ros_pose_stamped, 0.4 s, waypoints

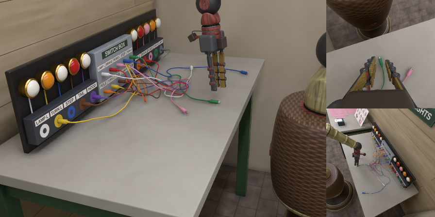R 403 -4 880, -13 3 -99, 26 97 0, 30. Base. Camera 127 1161 1331, 35 -84 -42, -93 -37 -4
pose: {position: {x: 0.4035, y: -0.0037, z: 0.8798}, orientation: {x: -0.130, y: -0.989, z: -0.008, w: 0.065}}
gripper: {position: 0.0295}
base: {forward: 0.0000, left: 0.0000, turn_left: 0.000}

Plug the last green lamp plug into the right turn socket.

pose: {position: {x: 0.4235, y: -0.0089, z: 0.8210}, orientation: {x: -0.125, y: -0.990, z: -0.009, w: 0.065}}
base: {forward: -0.0001, left: 0.0000, turn_left: 0.000}
